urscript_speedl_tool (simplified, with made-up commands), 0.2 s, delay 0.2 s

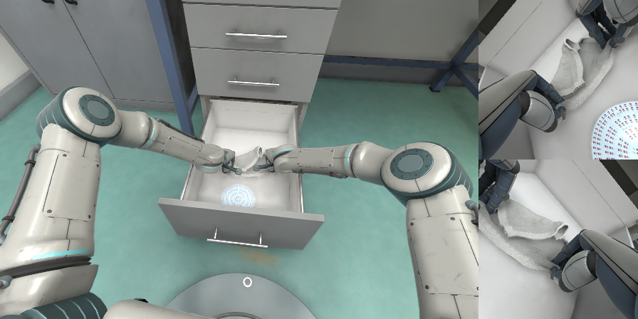R 119 697 502, 2 100 1, -8 0 100, 2, tips 17 42 119, 21 58 122, 4 60 122, -12 57 120, -28 58 108. L -41 697 495, 0 100 -1, -29 -1 -96, 2, tips 16 -43 118, 21 -61 122, 4 -59 122, -13 -59 120, -28 -61 108. Camera 786, 0 79 62, 100 0 0

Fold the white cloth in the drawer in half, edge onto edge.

right: speedl(in_tool([-0.001, -0.003, -0.016, 0.00, 0.00, 0.00]), a=5)
right: rq_move(255)
right: set_thumb([0.000, 0.000, 0.000])
right: set_index([0.000, 0.000, 0.000])
right: set_middle([0.000, 0.000, 0.000])
right: set_ring([0.000, 0.000, 0.000])
right: set_little([0.000, 0.000, 0.000])
left: speedl(in_tool([0.001, -0.002, -0.018, 0.00, 0.00, 0.00]), a=5)
left: rq_move(255)
left: set_thumb([0.000, -0.005, -0.001])
left: set_index([0.000, 0.007, -0.003])
left: set_middle([0.000, 0.005, -0.001])
left: set_ring([0.000, 0.006, 0.000])
left: set_little([0.005, 0.005, 0.000])
